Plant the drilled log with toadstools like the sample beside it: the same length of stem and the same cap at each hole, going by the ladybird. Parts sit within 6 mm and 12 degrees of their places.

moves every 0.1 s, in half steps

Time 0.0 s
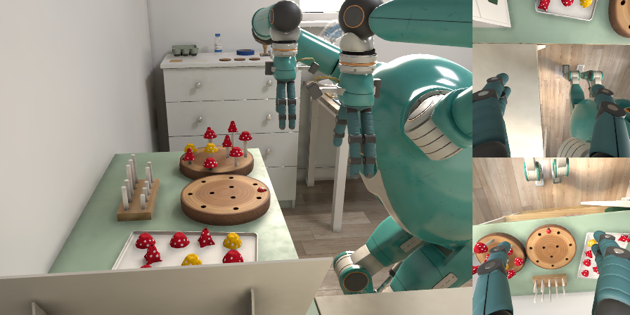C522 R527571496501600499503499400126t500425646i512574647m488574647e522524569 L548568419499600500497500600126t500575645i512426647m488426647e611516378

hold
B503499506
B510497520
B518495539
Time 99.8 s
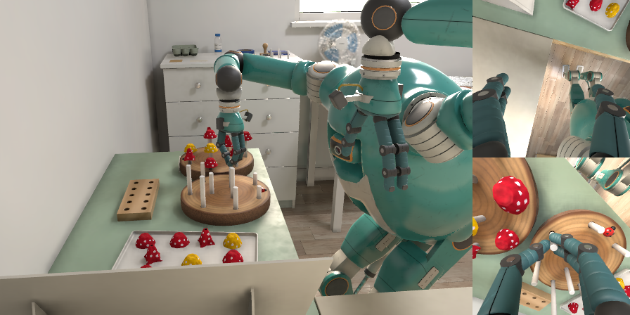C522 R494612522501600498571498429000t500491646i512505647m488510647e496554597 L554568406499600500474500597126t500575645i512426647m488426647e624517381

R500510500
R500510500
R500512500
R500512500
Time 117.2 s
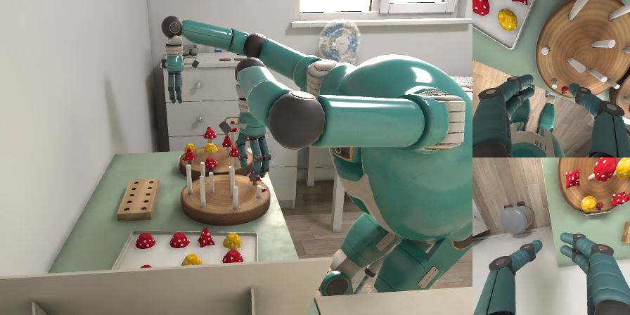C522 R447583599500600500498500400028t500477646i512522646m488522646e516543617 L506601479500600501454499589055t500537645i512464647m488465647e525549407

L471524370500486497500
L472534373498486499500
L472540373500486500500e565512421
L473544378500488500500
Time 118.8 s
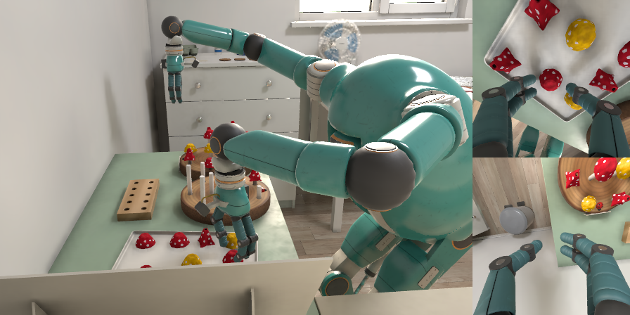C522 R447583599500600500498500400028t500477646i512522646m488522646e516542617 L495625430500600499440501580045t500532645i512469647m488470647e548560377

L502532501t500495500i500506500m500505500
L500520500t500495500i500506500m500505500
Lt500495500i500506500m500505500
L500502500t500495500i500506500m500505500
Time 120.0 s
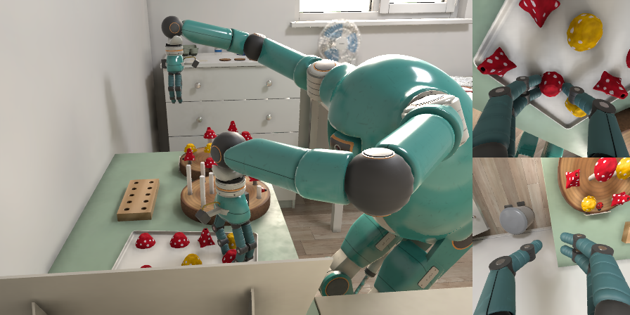C522 R447583599500600500498500400028t500477646i512522646m488522646e516543617 L495628430500600499440500580031t500525645i512477647m488477647e548562377

L501468508
L500444534
L500426566
L503424593e451462546
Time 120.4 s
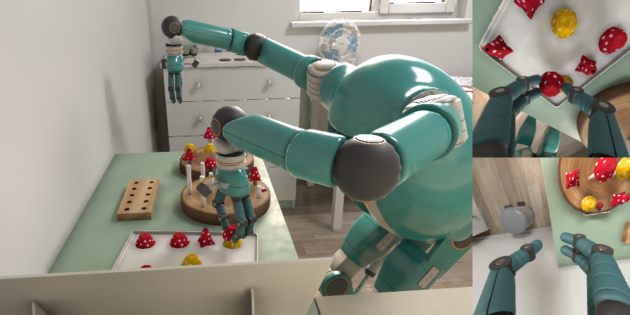C522 R447583599500600500498500400028t500477646i512522646m488522646e516542617 L495616439500600500440500580031t500525645i512477647m488477647e544558380

L505432608
L505440618
L504448623
L505452626
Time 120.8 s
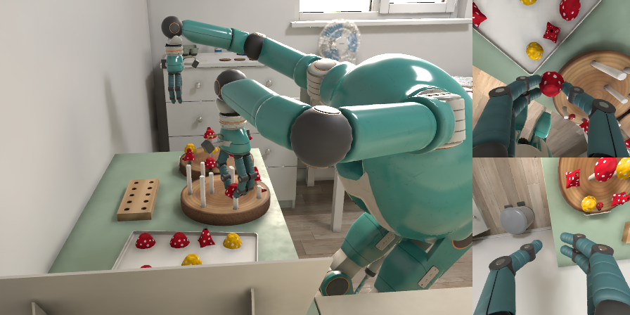C522 R447583599500600500498500400028t500477646i512522646m488522646e516542617 L497603465500600500440500580031t500525645i512477647m488477647e531551396

L504456627
L504460630
L504466630
L504470630
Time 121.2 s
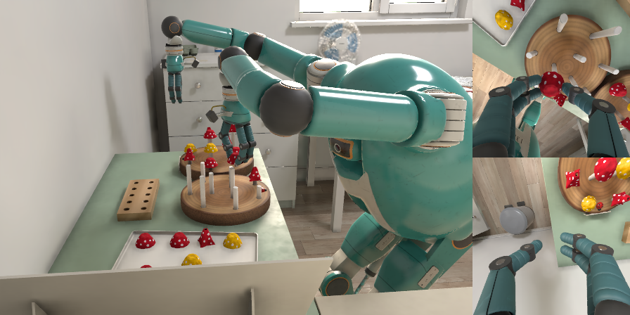C522 R447583599500600500498500400028t500477646i512522646m488522646e516542617 L498596490501600500440501580031t500525645i512477647m488477647e520546419

L504474630
L505482628500500503500
L504494623
L504514596
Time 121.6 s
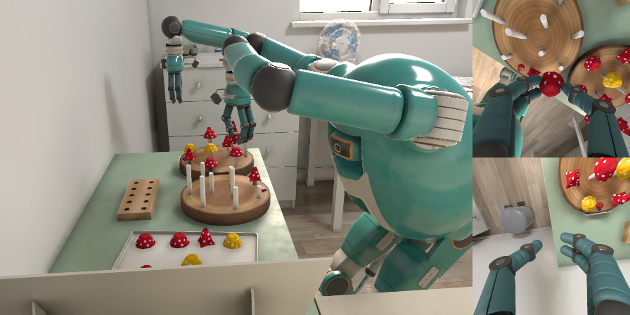C522 R447583599500600500498500400028t500477646i512522646m488522646e516542617 L499592520500600499440501580031t500525645i512477647m488477647e518543446

L502536563
L499566529
L499586509
L498574499
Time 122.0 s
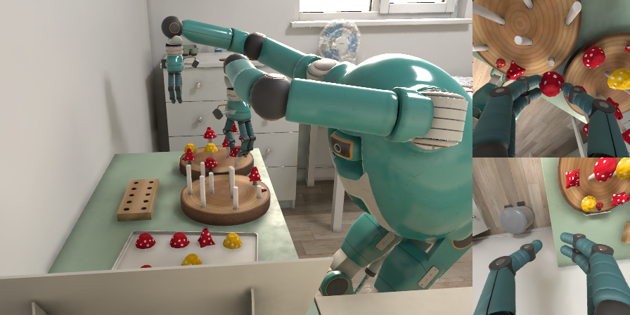C522 R447583599500600500498500400028t500477646i512522646m488522646e516542617 L499607526500600499440500580031t500525645i512477647m488477647e517549453

L498550499
L500524500
hold
hold
hold
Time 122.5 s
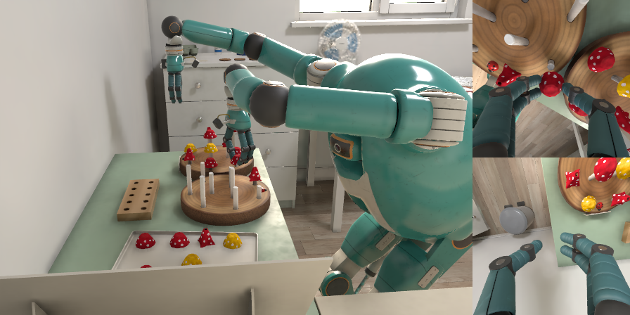C522 R447583599500600500498500400028t500477646i512522646m488522646e517542617 L499611526500600500440500580031t500525645i512477647m488477647e517553453

L498500496
L493500493
L491500491
L490500493
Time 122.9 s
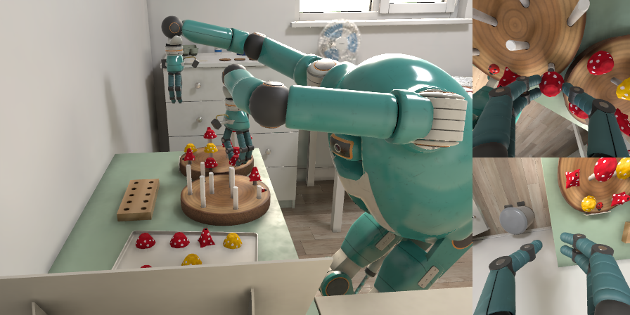C522 R447583599500600500498500400028t500477646i512522646m488522646e517542617 L498611524500600500440500580031t500525645i512477647m488477647e517553452

L490502493
L491502491
L491500491
L492500494
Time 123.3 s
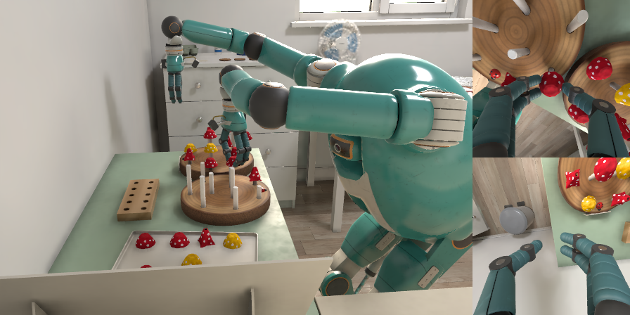C522 R447583599500600500498500400028t500477646i512522646m488522646e517542617 L496611523500600500440500580031t500525645i512477647m488477647e517553451

L492502494
L493502495
L495504494
L495504494
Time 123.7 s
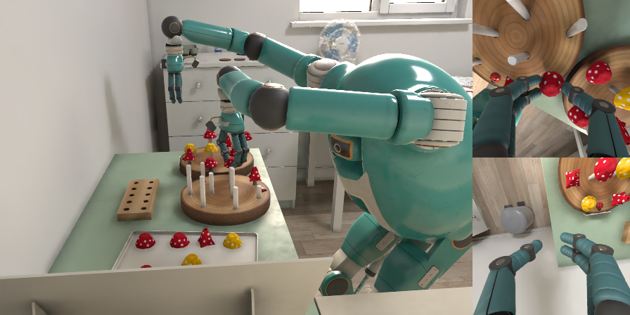C522 R447583599500600500498500400028t500477646i512522646m488522646e517542617 L494612521500600500440500580031t500525645i512477647m488477647e516553450

L495506497
L498508499
L500512500
L500512500
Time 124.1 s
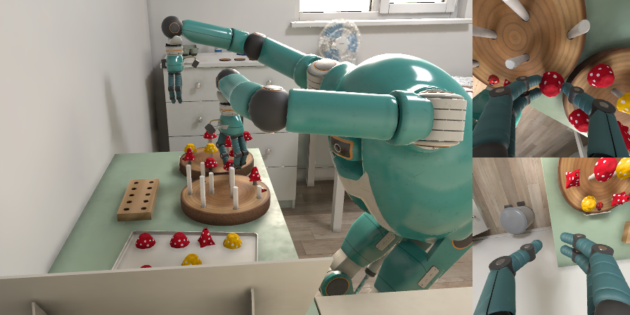C522 R447583599500600500498500400028t500477646i512522646m488522646e517542617 L494614521500600500440500580031t500525645i512477647m488477647e516554450

L500512500
L500512500
L500512500
L500512500
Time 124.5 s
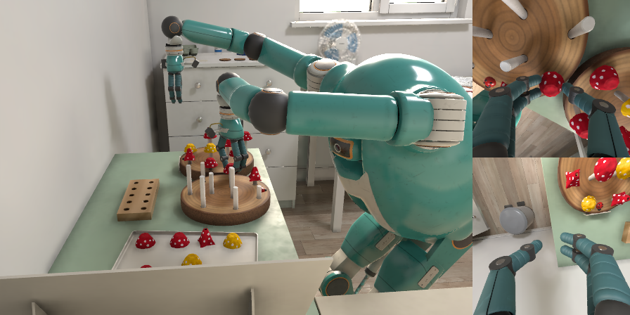C522 R447583599500600500498500400028t500477646i512522646m488522646e517542617 L494616521500600500440500580031t500525645i512477647m488477647e516556450

L500512500
L500512500
L500508500
L500500500
hold
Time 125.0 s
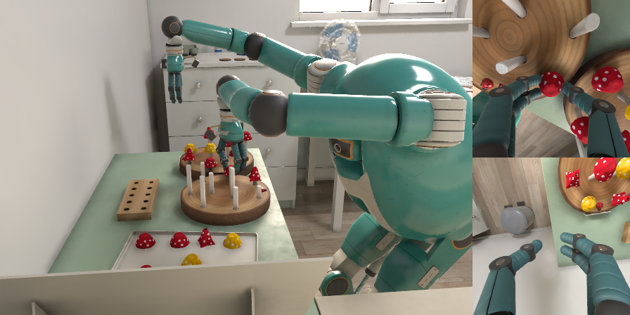C522 R447583599500600500498500400028t500477646i512522646m488522646e517542617 L494618521500600500440500580031t500525645i512477647m488477646e516557450

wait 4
Lm500502500
Lt500498500i500502500m500501500
Lt500501500i500499500m500499500
Lt500502500i500498500m500498500
Lt500503500i500497500m500497500
Lt500504500i500496500m500496500
Lt500509500i500490500m500490500
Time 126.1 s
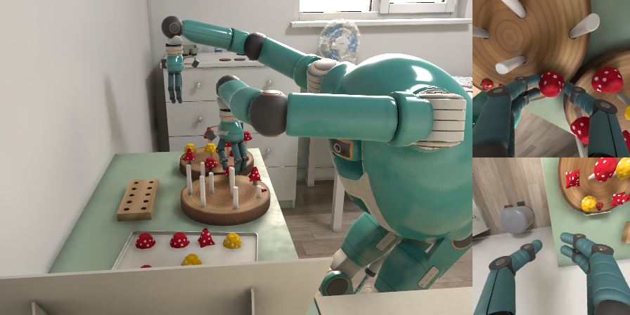C522 R447583599500600500498500400028t500477646i512522646m488522646e517542617 L494618521500600500440500580036t500528646i512474647m488475647e516557450

Lt500508500i500490500m500490500
hold
hold
hold
